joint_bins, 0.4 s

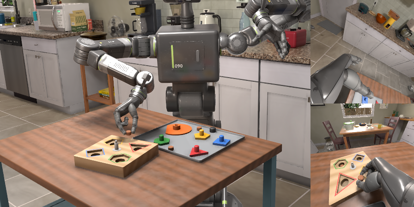R joints 103 36 -115 110 -143 84 -16, 579 -180 77, 58 24 -78, 43 -90 4, 8, tips 16 29 124, 15 62 125, 6 43 70, -10 41 62, -21 39 56. L joints 19 116 21 139 84 -80 166, 394 333 340, 79 -30 -53, -11 -93 36, 96, tips 15 12 123, 21 -106 124, 4 -106 125, -13 -107 122, -28 -104 102. Torso joints 240. Base. Camera 1944 170 595, -94 -17 -29, -16 99 -6

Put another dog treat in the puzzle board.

130 146 120 124 121 109 121 13 128 128 128 128 128 128 128 128 128 128 128 129 128 128 129 128 128 128 128 128 128 128 255 128 128 128 128 128 128 128 128 128 128 128 128 128 128 128 128 128 128 128
